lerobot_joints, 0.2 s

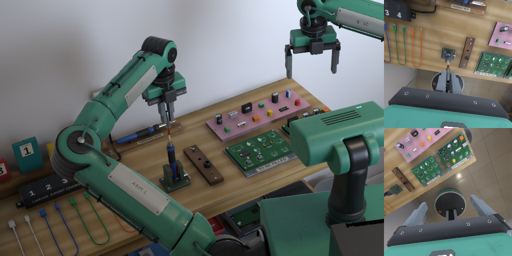R joints 135 18 -108 76 -49 98 -125, 574 -62 335, 0 0 -100, 0 -100 0, 110. L joints 138 49 -121 93 119 -96 58, 568 336 245, 0 0 -100, 36 -93 0, 10. Torso joints 449. Base. Camera -838 337 1283, 79 -4 -61, -11 -99 -8
{"right_j1.pos": 134.8, "right_j2.pos": 17.5, "right_j3.pos": -107.8, "right_j4.pos": 76.2, "right_j5.pos": -48.6, "right_j6.pos": 98.3, "right_j7.pos": -125.0, "right_grip.pos": 100, "left_j1.pos": 138.0, "left_j2.pos": 49.3, "left_j3.pos": -121.2, "left_j4.pos": 93.1, "left_j5.pos": 119.4, "left_j6.pos": -96.1, "left_j7.pos": 57.9, "left_grip.pos": 9, "t1.pos": 448.7, "forward.pos": 0.0, "left.pos": 0.0, "turn_left.pos": 0.0}

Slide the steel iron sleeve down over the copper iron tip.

{"right_j1.pos": 134.8, "right_j2.pos": 17.5, "right_j3.pos": -107.8, "right_j4.pos": 76.1, "right_j5.pos": -48.5, "right_j6.pos": 98.4, "right_j7.pos": -125.1, "right_grip.pos": 100, "left_j1.pos": 137.9, "left_j2.pos": 49.3, "left_j3.pos": -121.2, "left_j4.pos": 93.0, "left_j5.pos": 119.5, "left_j6.pos": -96.2, "left_j7.pos": 57.8, "left_grip.pos": 7, "t1.pos": 448.3, "forward.pos": -0.1, "left.pos": -0.1, "turn_left.pos": 0.0}
